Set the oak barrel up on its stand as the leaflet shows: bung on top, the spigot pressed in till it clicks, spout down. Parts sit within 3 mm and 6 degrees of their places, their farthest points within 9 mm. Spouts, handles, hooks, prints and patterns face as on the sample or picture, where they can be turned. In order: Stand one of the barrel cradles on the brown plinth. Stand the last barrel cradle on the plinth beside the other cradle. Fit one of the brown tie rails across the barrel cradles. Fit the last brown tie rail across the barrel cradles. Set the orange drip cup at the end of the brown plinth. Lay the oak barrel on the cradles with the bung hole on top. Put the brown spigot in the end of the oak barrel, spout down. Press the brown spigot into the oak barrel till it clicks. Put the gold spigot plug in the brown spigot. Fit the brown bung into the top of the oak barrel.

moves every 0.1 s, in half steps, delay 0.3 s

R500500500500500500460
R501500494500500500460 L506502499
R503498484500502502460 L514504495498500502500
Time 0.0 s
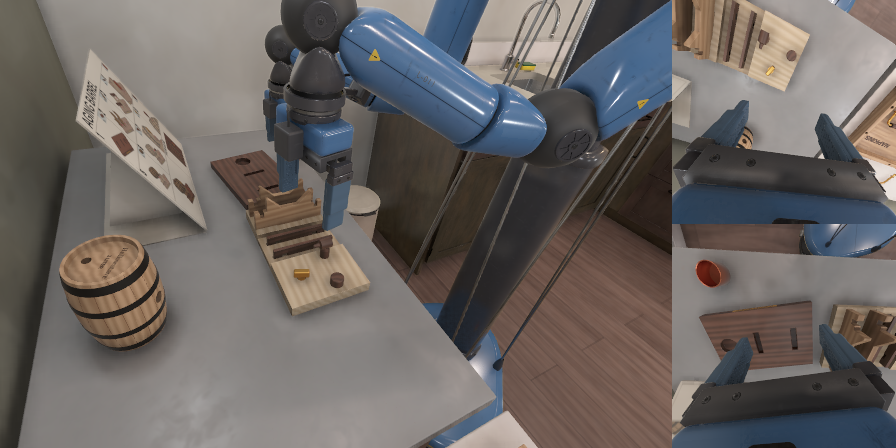C539 R476602448500600500564500423094e554561444 L497573350500600500564500423094e573540356

R505492464498504504460 L531514489495498506500
R507486442497508506464 L552522483495498508500
R511476425497508508500 L572528477495498508500
R512464411497508510500 L587530474495498508500
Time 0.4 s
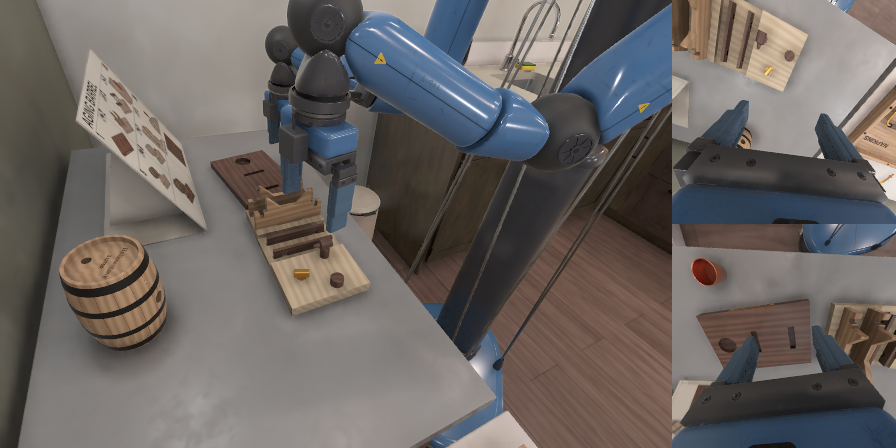C539 R476602444499600499563500422061e555562443 L500575348498600498564500424094e577543356

R515460405497510510500 L595530473495498506500
R517464403497510508500 L597528473498500504500
R519480407498510504500 L599526475498500502500
R520502415498512496500 L599522475
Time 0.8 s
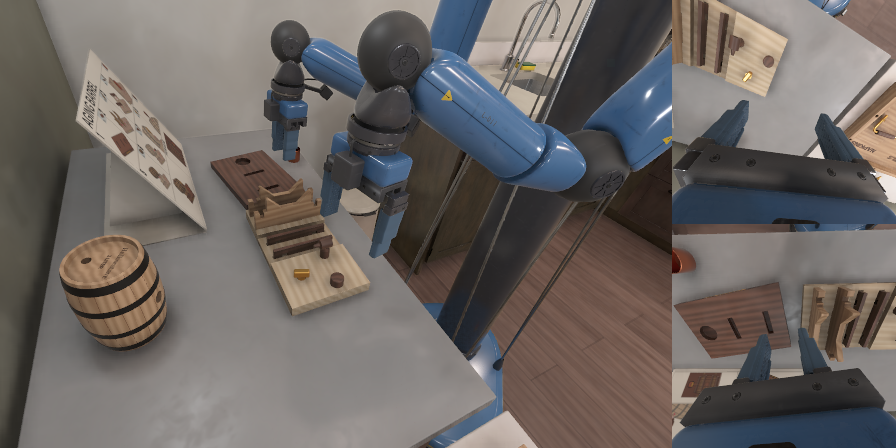C539 R479595426492600498557503418040e558562442 L518581343492600495565501424094e595554355

R518524431499514490500 L599520475
R515542451501512488500 L599520475500498500500
R509542473501508488500 L601518475
R505532488501506490500 L601514477
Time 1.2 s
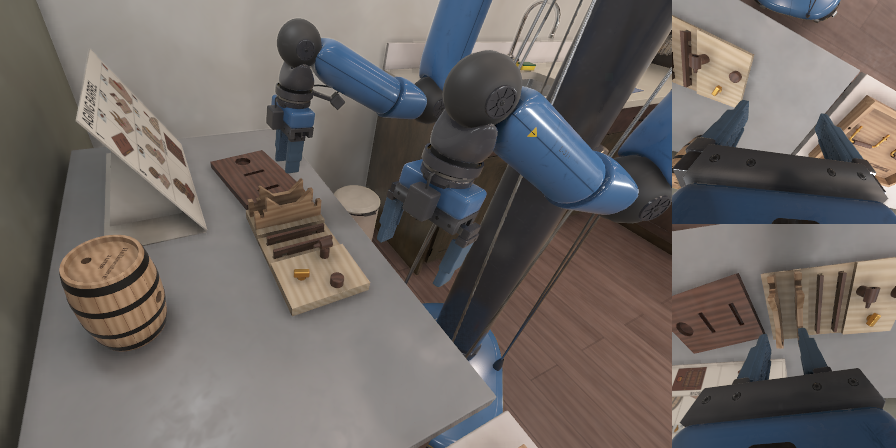C539 R483595407493600499549502413040e556562440 L540586337491599494565502424094e616561357

R500518496 L600512479
R500508500 L600512479
L602512479498500498500
L602512481
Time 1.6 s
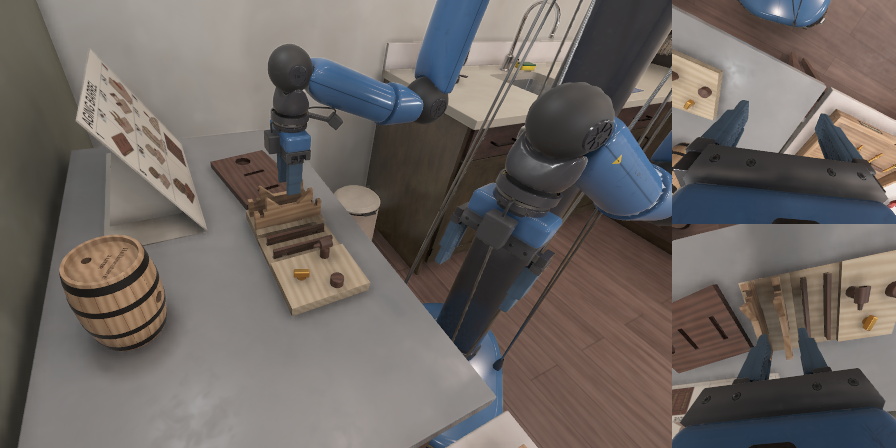C539 R484602403500600500545500411040e554561438 L562589332490599494566502425094e636562362

L594510483
L582508485496498500500
L561508490
L539506494
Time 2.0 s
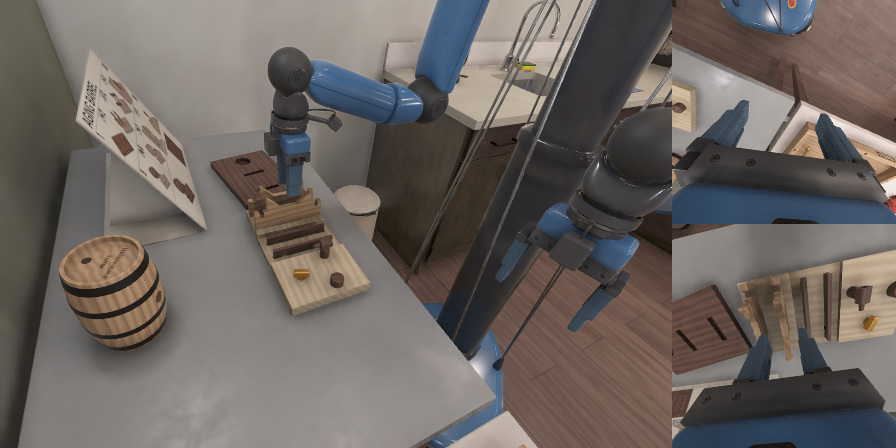C539 R484602403500600500545500411040e554561438 L584592328491599494566502425094e652559374

L520502496
hold
hold
hold
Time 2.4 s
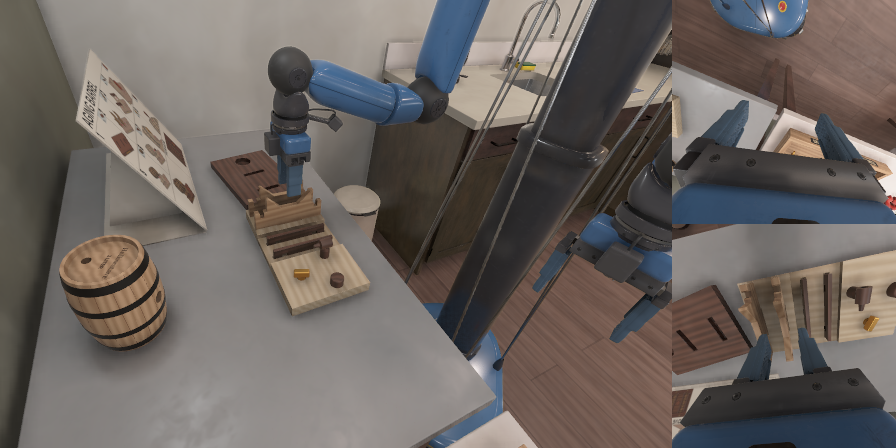C539 R484602404500600500545500411040e554561438 L594593326491599492566500425094e656556382

R500500500
R500506500
R500516500
R500530500
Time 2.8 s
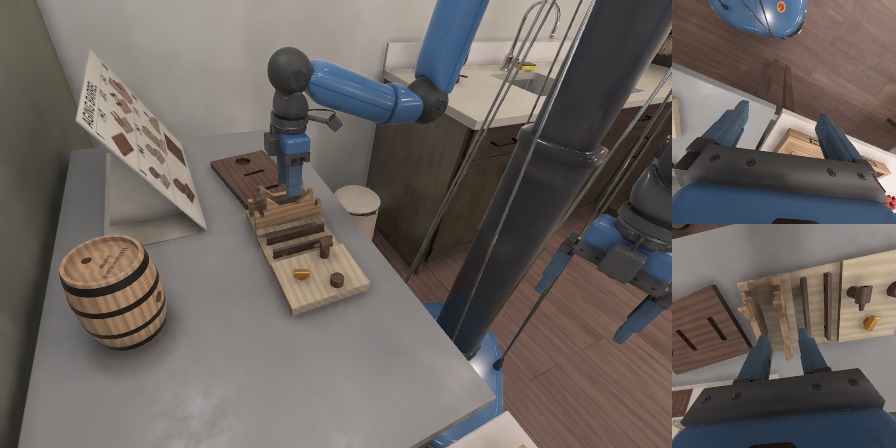C539 R484602403500600500545500411040e554561438 L594593326491599492566500425094e657556382

R500540500
R500544500502500500500
R502542500
R502538500
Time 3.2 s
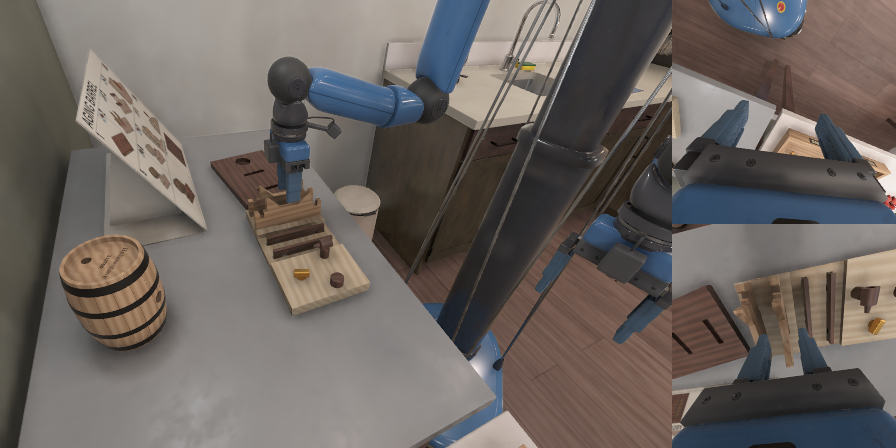C539 R484608403500600500545500411040e555562439 L594593326491599492566500425094e657556382

R500534500
R500524500
R500514500
hold
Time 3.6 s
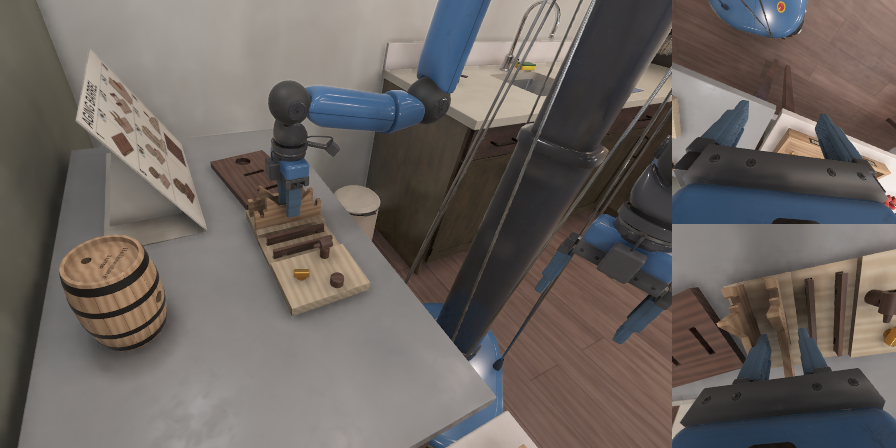C539 R484617403500600501545501411040e555562439 L594593326491599492566500425094e657556382

hold
R500500500500500500460
hold
hold
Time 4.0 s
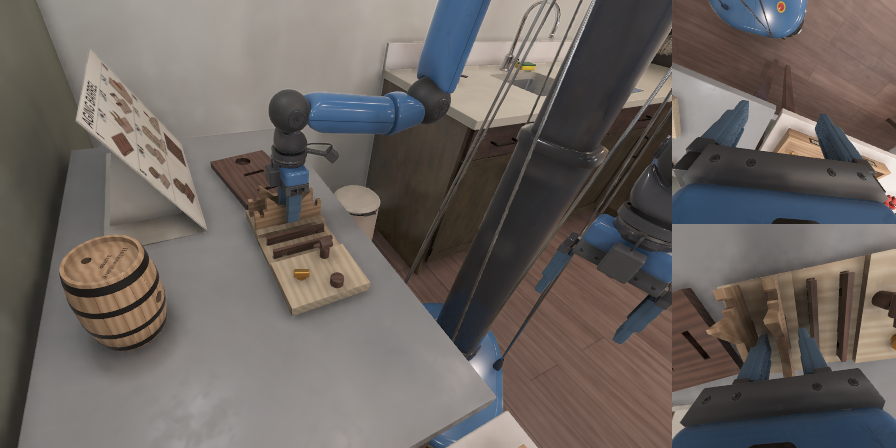C539 R484619403500600501545501411040e555562439 L594593326491599492566500425094e657556382

hold
hold
hold
hold
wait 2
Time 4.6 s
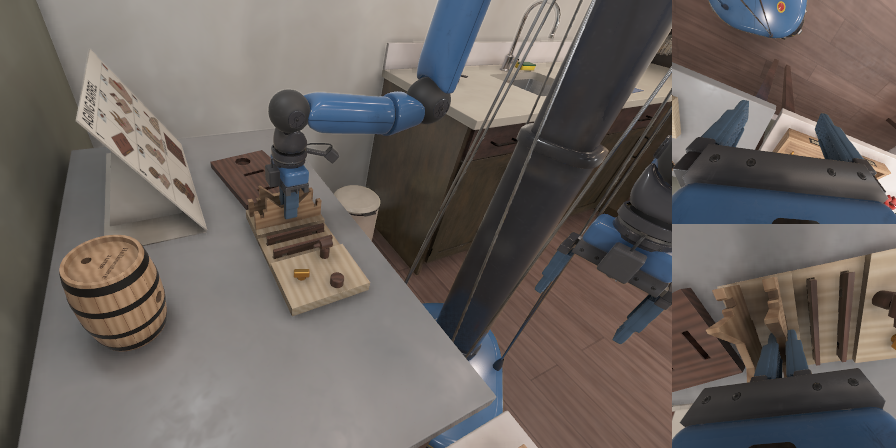C539 R484619403500600501545501411011e555562439 L594593326491599492566500425094e657556382

hold
R500496500
R500490500
R500482500
R500472498
R501460490498496500500
R502450480496492502500
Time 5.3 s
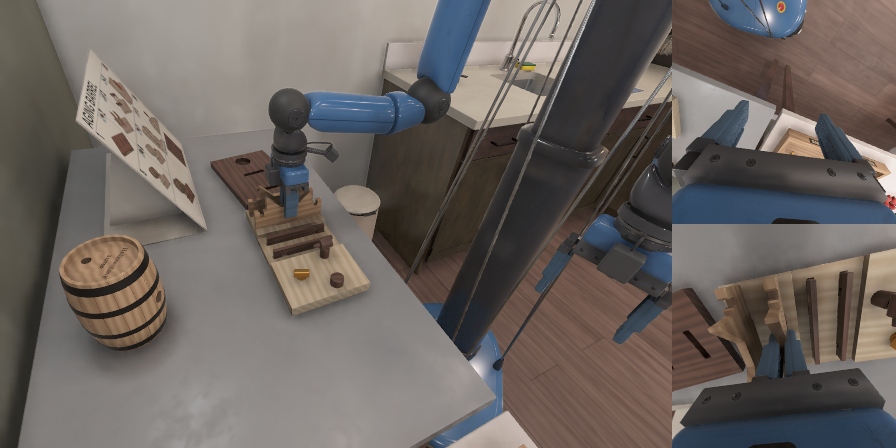C539 R484618403500600501545501411010e555562439 L594593326491599492566500425094e657556382

R503436470493490505500
R501426464491486507500
R492422473491484511500
R483424492493484511500
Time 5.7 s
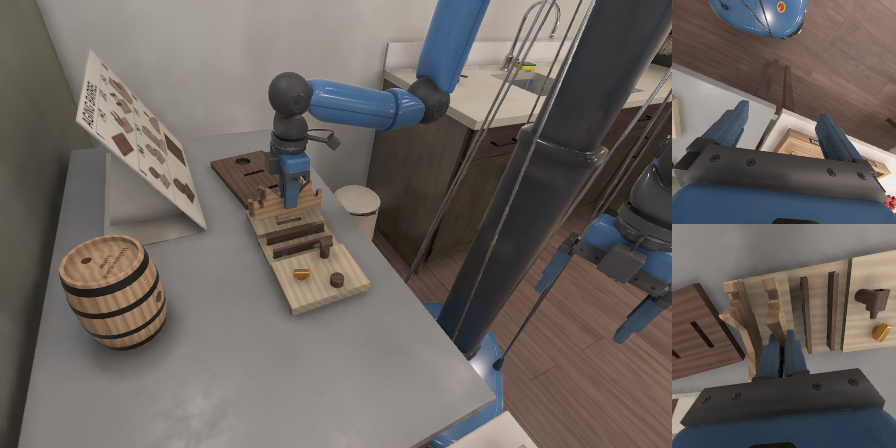C539 R484608400498600499549500413010e555561438 L594593326491599492567500425094e657556382

R472436524497488512500
R461454553501494510500
R455476576507500507500 L500500502
R452494588510504505500
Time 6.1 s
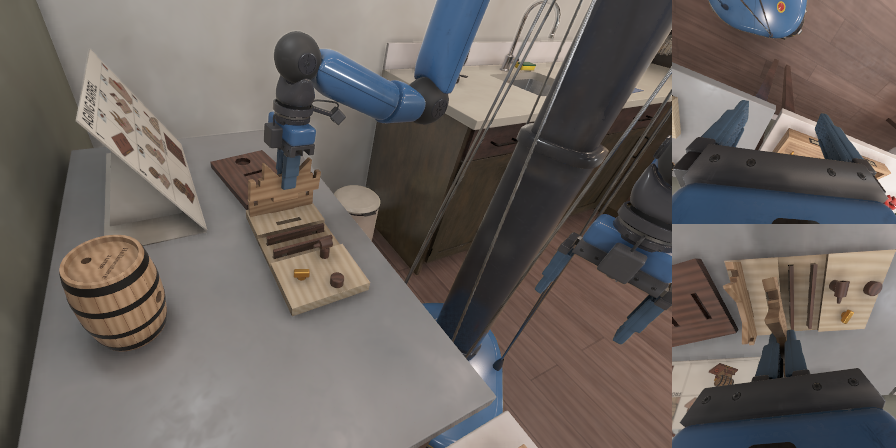C539 R482591397491599492559499419010e552561437 L594593326491599492567500425094e657556382

R455506594510506501500
R459516597510506499500
R465524595510506497500
R467530593511506495500
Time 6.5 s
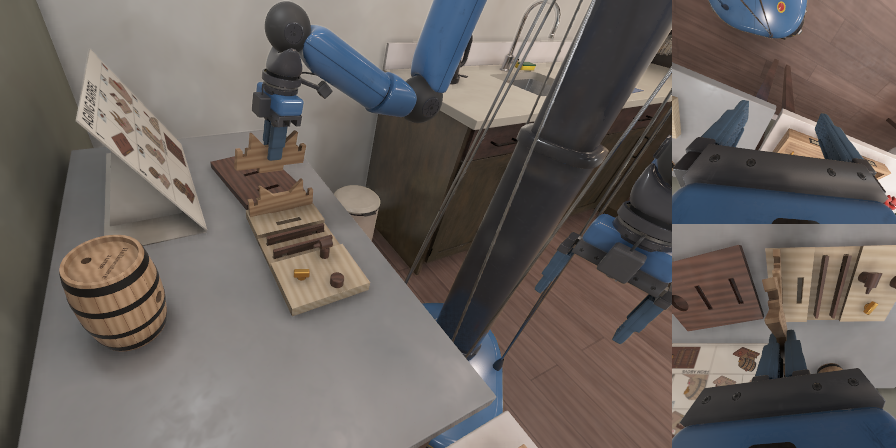C539 R472587414486599497558505419010e549561439 L594593326491599492566500425094e657556382

R469536594509504493500
R470540590505502490500
R469548579501498490500
R468554567497496490500
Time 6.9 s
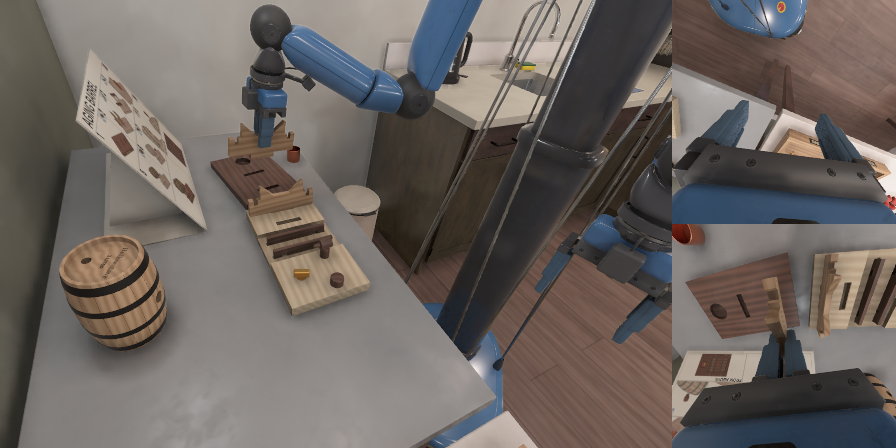C539 R464593434490599504555509417010e545560441 L594593326491599492566500425094e657556382

R472556548495496491500
R477554530495494493500
R487548515496496496500
R493536505
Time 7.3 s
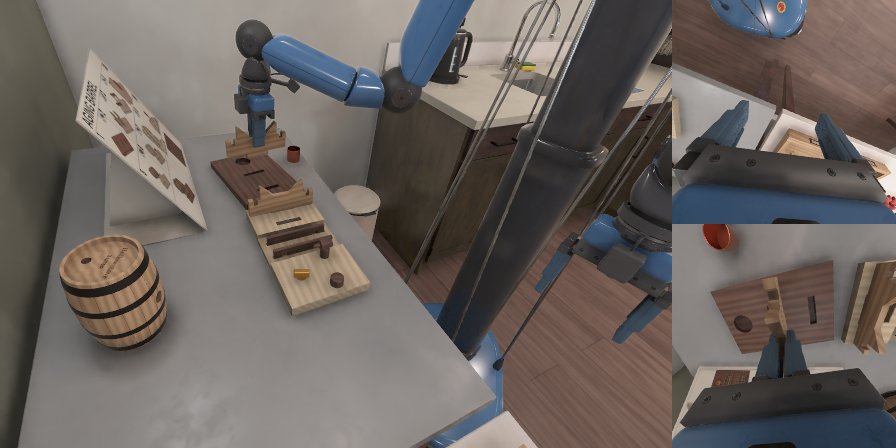C539 R457604451498600503557504418010e537558445 L594593326491599492566500425094e657556382

R500524500
R500512498
hold
R500500500
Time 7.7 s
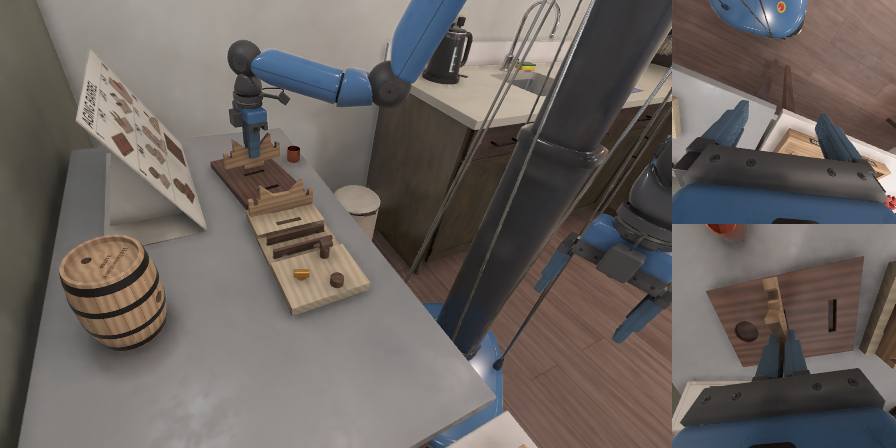C539 R455613454501600500559500419010e534557446 L594593326491599492567500425094e657556382

hold
hold
R500500500500498500500
R502504500
R502508500
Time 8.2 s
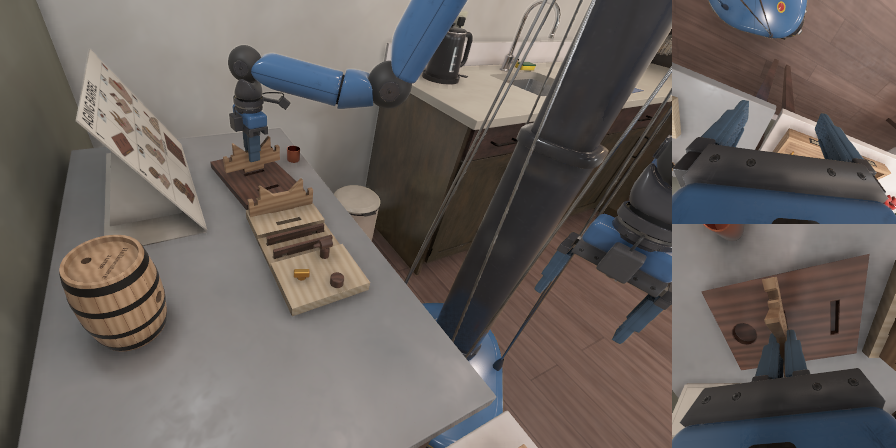C539 R455614454500600500559500419010e534557446 L594593326491599492566500425094e657556382

R500510500
R500512500
R500512500
R500510500
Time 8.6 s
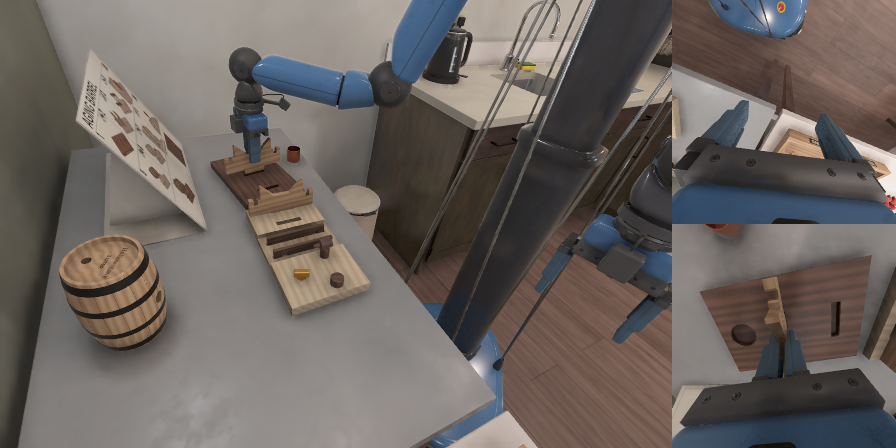C539 R455616454500600500560500420010e534557446 L594593326491599492566500425094e657556382

R500510500498500500500
R500514500
R500518500
R500520500
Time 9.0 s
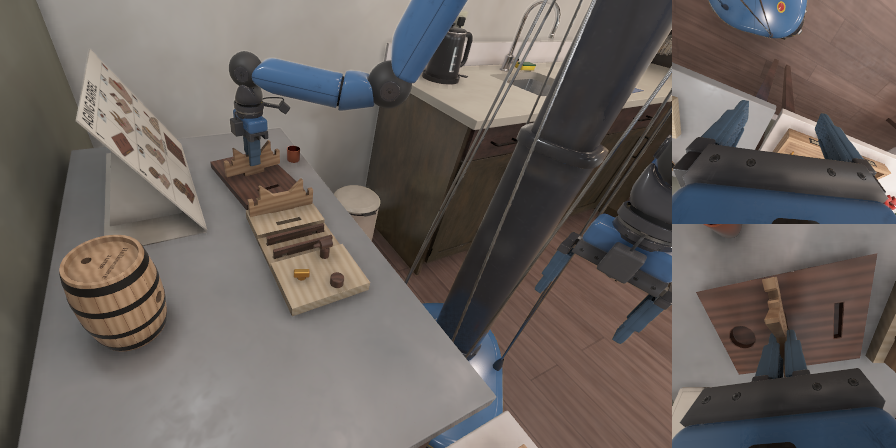C539 R455618454500600500560500420010e534557446 L594593326491599492566500425094e657556382

R502522500
R502526500
R502530500
R502532500
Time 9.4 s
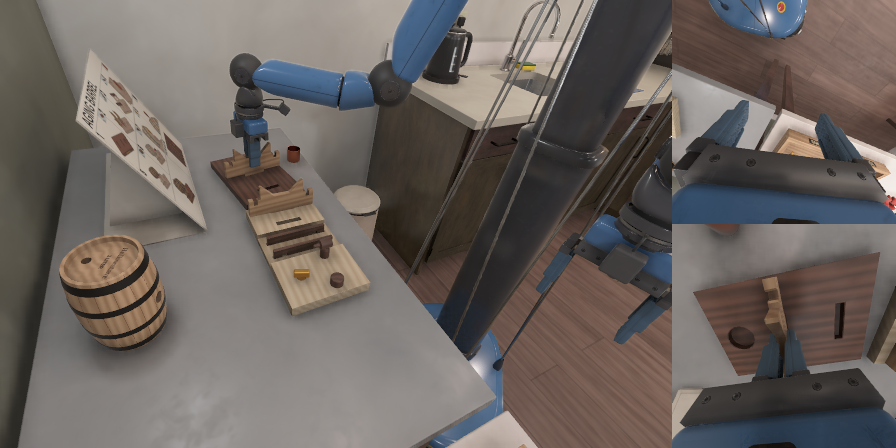C539 R455619454500600500560500420010e534557446 L594593326491599492567500425094e657556382

hold
R502526500
hold
hold
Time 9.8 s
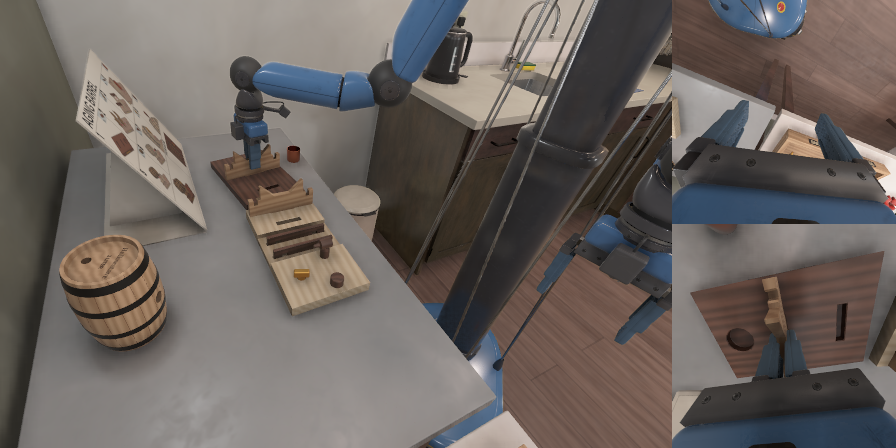C539 R455620454500600500559500420010e533557446 L595593326491599492567500425094e657556382

R502514500
R502504500500500500526
R502500500
hold
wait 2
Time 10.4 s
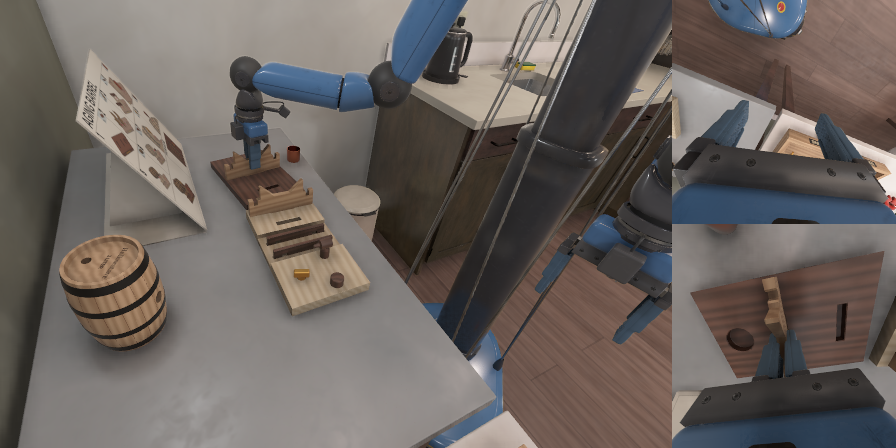C539 R455620454500600500559500420010e534557446 L594593326491599492566500425094e657556382

hold
hold
hold
hold
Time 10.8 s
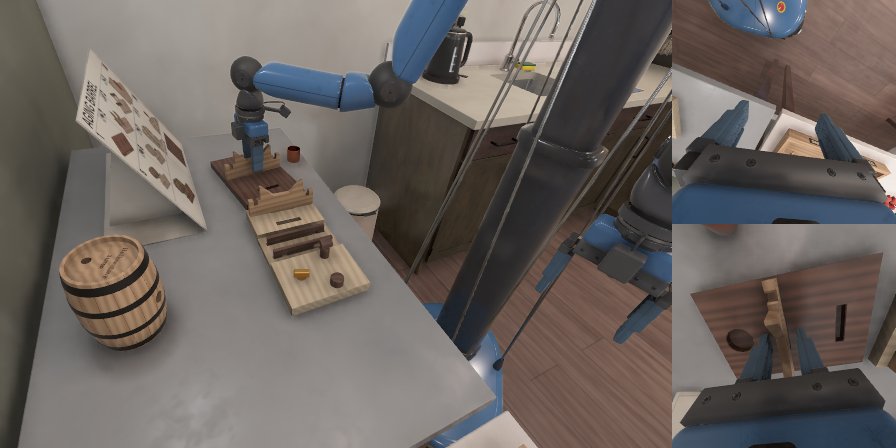C539 R455620454500600500559500420036e534557446 L594593326491599492566500425094e657556382

R500492500
R500482500
R500468500
R502454500
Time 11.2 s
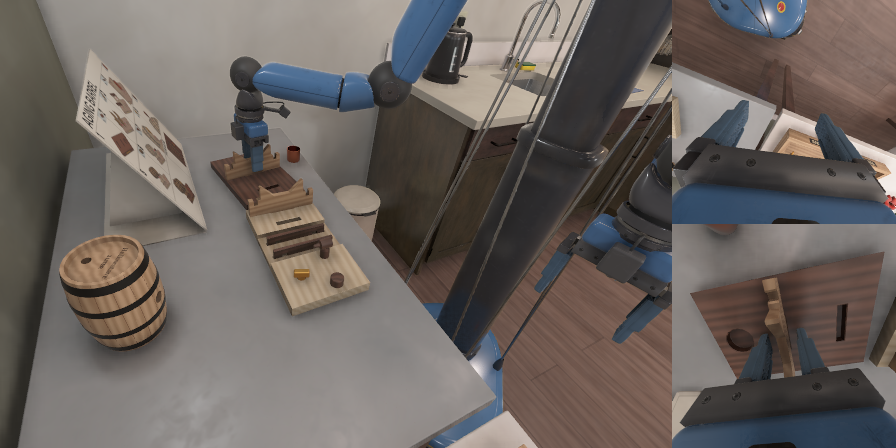C539 R455619454500600500559500420036e534557446 L594593326491599492566500425094e657556382

R500438498
R499428494500502502504
R501422484499504506500
R507422470501506510500
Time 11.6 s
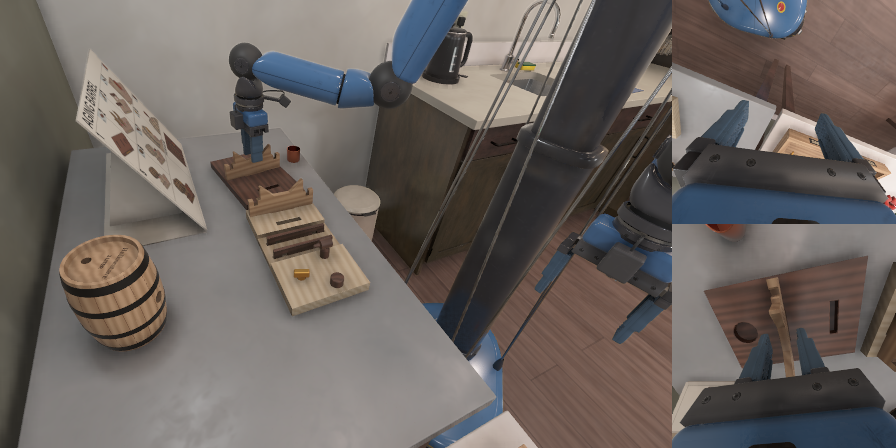C539 R455610454500600500559500420036e534557446 L594593326491599492567500425094e657556382

R515430451499508512500
R522438434497510514500
R533454423495510512500
R542470415493508509500
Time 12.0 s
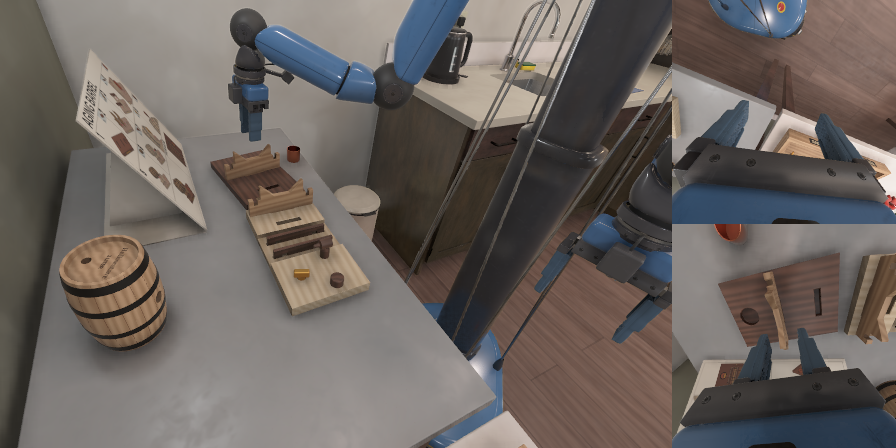C539 R456593447492600500556504417040e537558444 L594593326491599492567500425094e657556382

R550490414492506503500
R556508419492504497500
R557532427495506491500
R554550439499506486500
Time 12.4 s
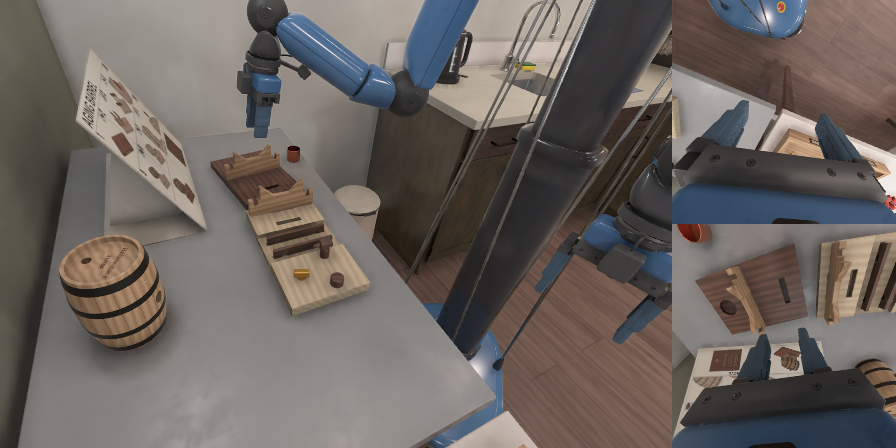C539 R465586429485599497550505413040e546560441 L594593326491599492567500425094e657556382

R542558458503506484500
R531558473505506484500
R519544486505504488500
R509528495503502492500
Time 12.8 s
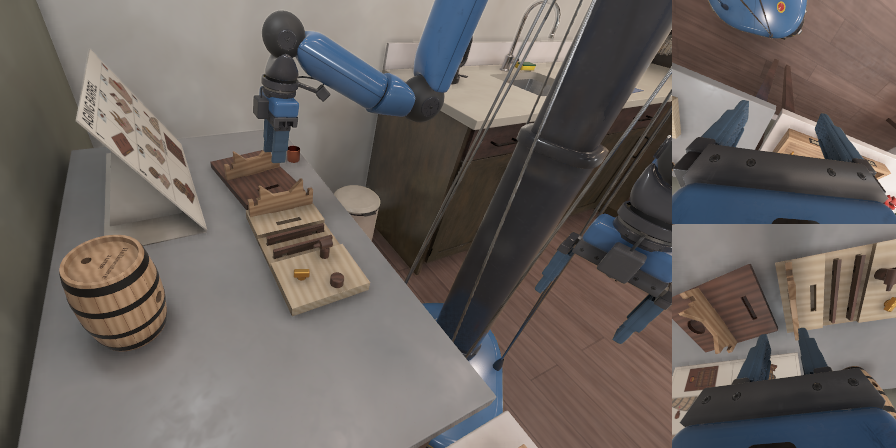C539 R475593417492600496547500412040e552561440 L594593326491599492567500425094e657556382

R504512500
hold
hold
R500500500
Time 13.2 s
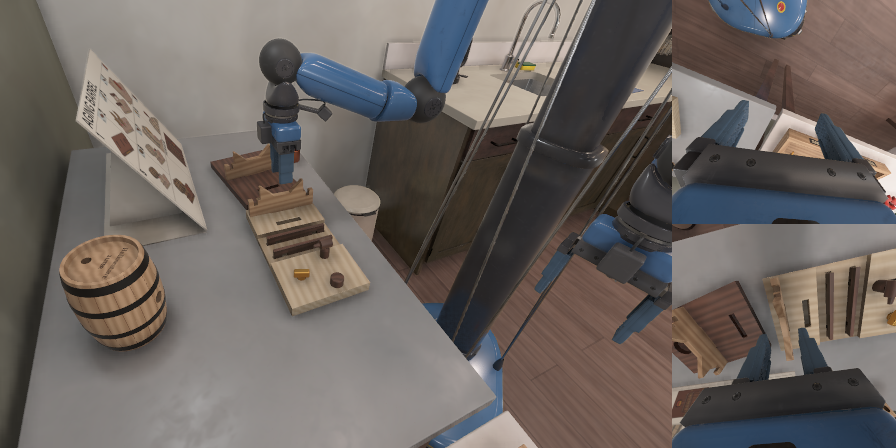C539 R479602414500600500544500410040e553561440 L594593326491599492566500425094e657556382

hold
R498508500
R498516500
R498530500500498500500
R498542500
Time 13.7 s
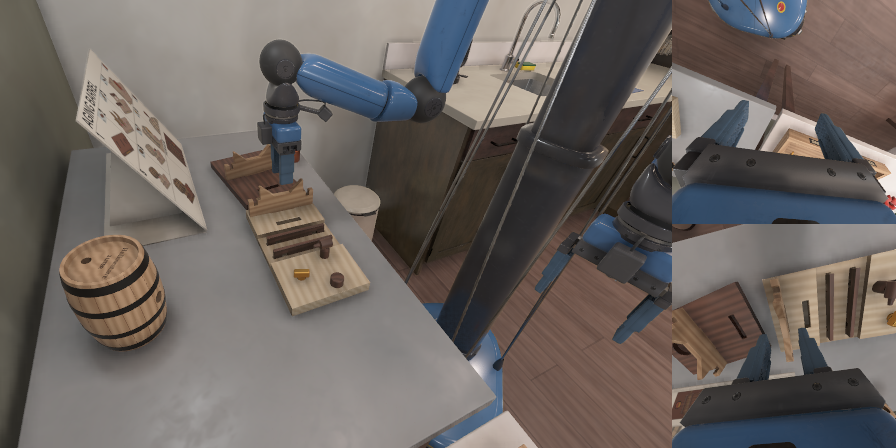C539 R479602414500600500544500410040e553561440 L594593326491599492567500425094e657556382

R498544500502498500500
R500542500
R500538498
R500534500
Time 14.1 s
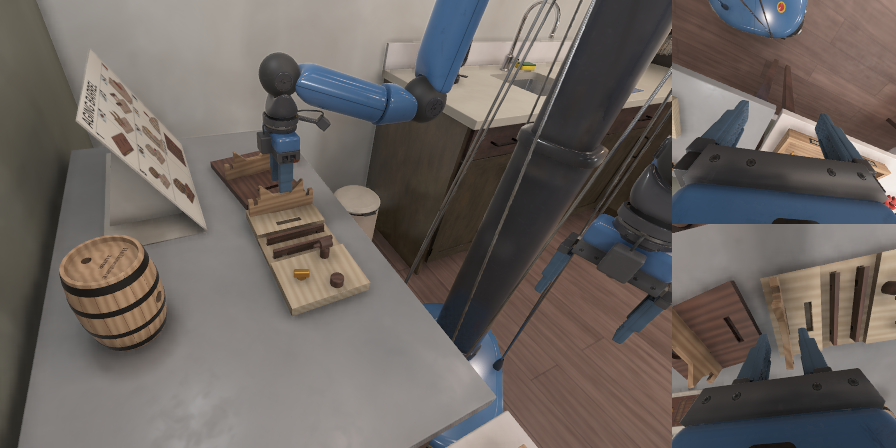C539 R479610414500600500545500411040e553561440 L594593326491599492566500425094e657556382

R500524500
R500514500
R500506500
hold
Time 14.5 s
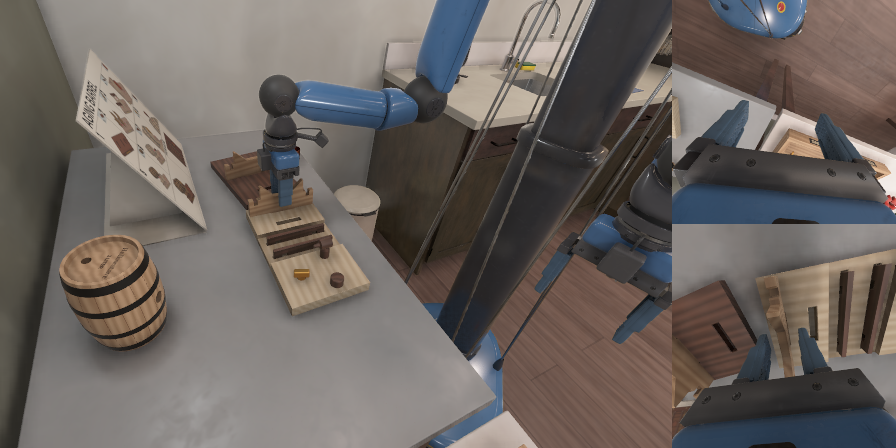C539 R478618414500600501546500411040e554561440 L594593326491599492566500425094e657556382

hold
R500500500500500500460
hold
hold
hold
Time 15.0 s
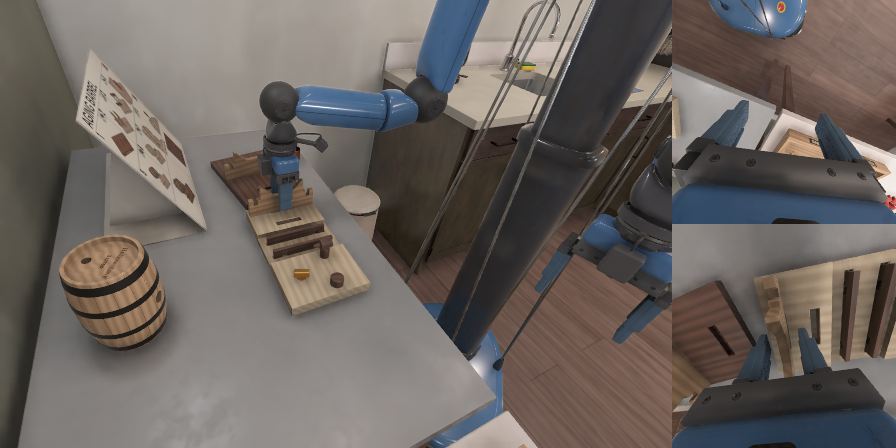C539 R478619414500600501545500411040e554561440 L594593326491599492566500425094e657556382

hold
hold
hold
hold
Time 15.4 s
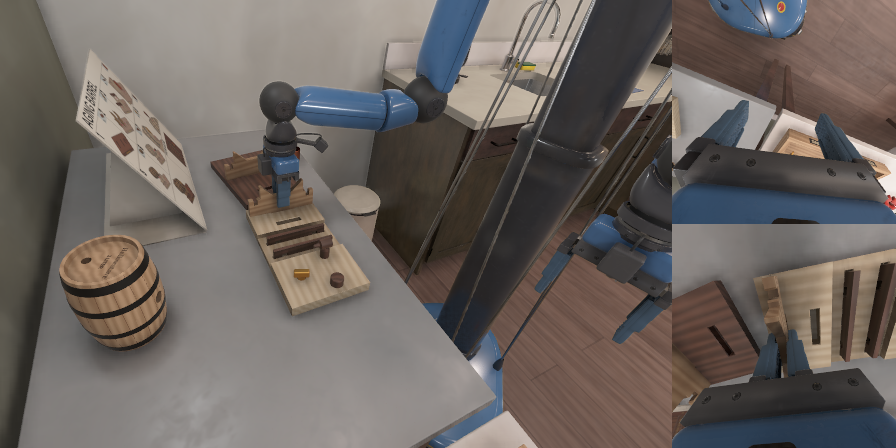C539 R478619414500600501546500411014e554561440 L594593326491599492567500425094e657556382

R500494500
R500488500
R500478500
R500468502
R495456512500498502500
R488444523500496502500
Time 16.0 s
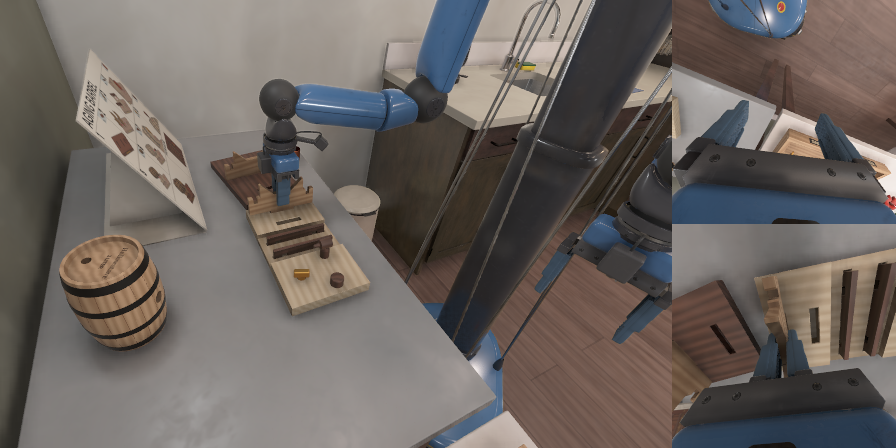C539 R478617414500600501546500411014e554561440 L594593326491599492567500425094e657556382

R478442540500494502500
R469448555502490502500
R466474565502486500500
R468504569500484498500
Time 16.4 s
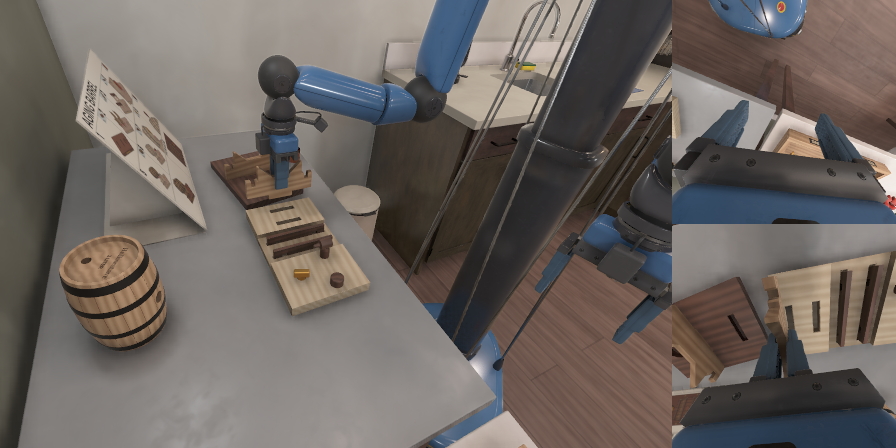C539 R476606419498600500548501412014e552561440 L594593326491599492567500425094e657556382

R472532560500486496500
R480548544500490498500
R488548525500494500500
R495538512
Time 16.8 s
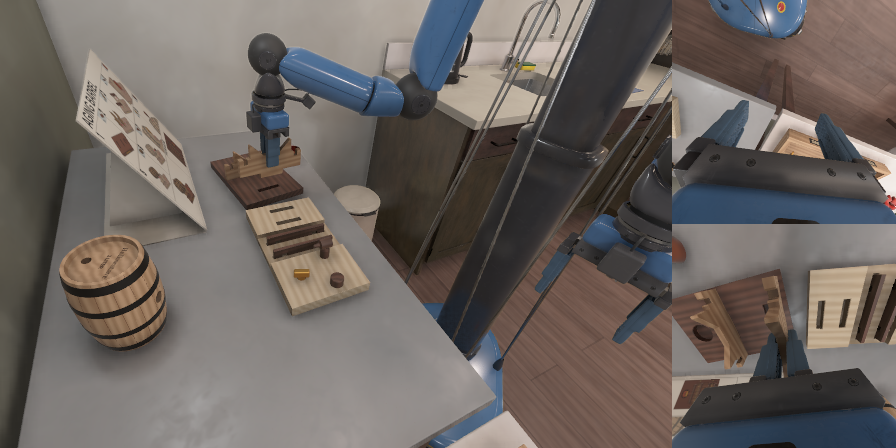C539 R469605433500600500557500418014e547561441 L594593326491599492566500425094e657556382

R500524504
R502514500
R500506500
R500502500
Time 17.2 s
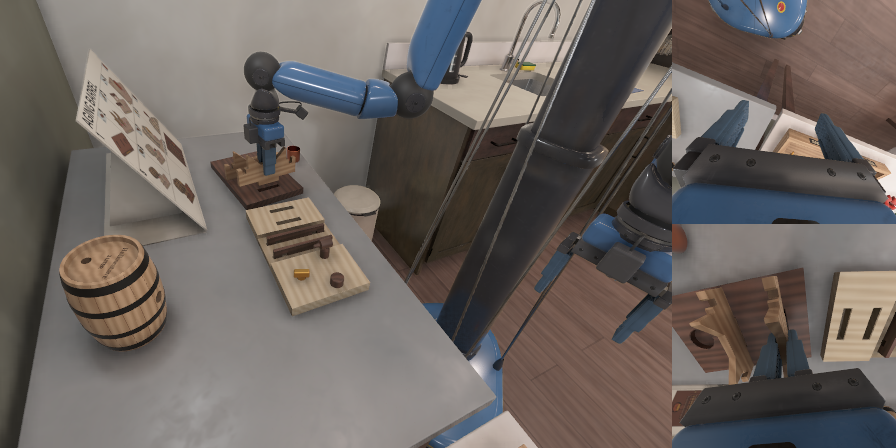C539 R467614437500600500559500420014e546560442 L594593326491599492567500425094e657556382

hold
hold
R500502500
R500506500502500498500
R500508500
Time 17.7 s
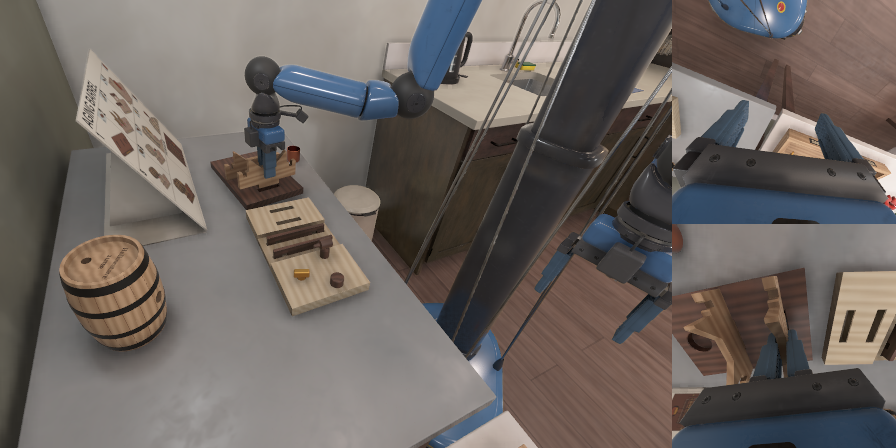C539 R467615437500600500559500419014e547560442 L594593326491599492566500425094e657556382

R500510500
R500510500
R502510500
R502510500
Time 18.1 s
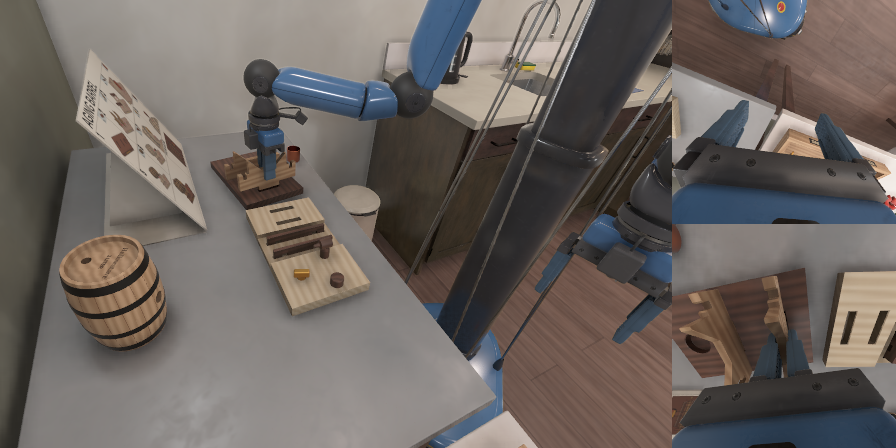C539 R467617437501600501559500419014e546560442 L594593326491599492566500425094e657556382

R502510500
R502514500
R500516500
R500516502
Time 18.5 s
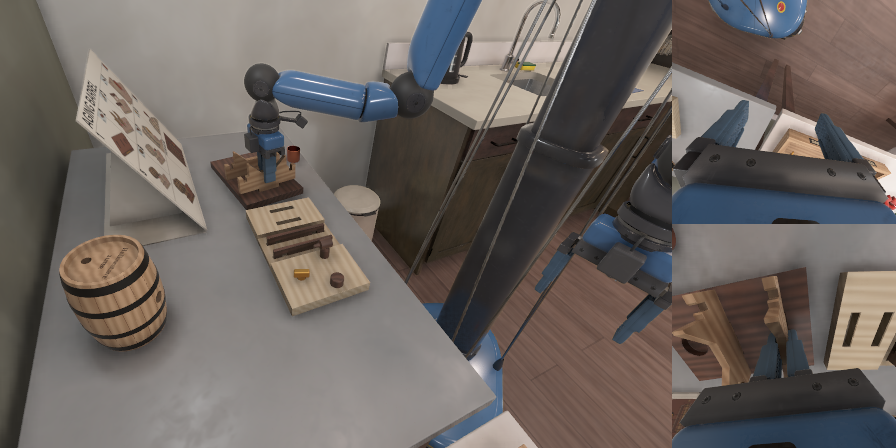C539 R467618437501600501559500419014e546560442 L594593326491599492567500425094e657556382

R500518502
R502520500
R502520500
R502522500
